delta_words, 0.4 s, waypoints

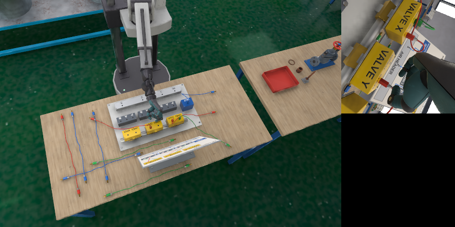R 4 1310 571, -33 34 -88, 94 10 -32, 9, tips 17 28 104, 17 68 105, 6 36 87, -8 31 78, -18 32 70. Base. Camera 2276, 8 90 43, 100 -9 0

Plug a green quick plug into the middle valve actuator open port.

R right 1 up 6 away 6 tipright 1 open 1t500499500i500500500m500500500r500500500l500500500 B500500500
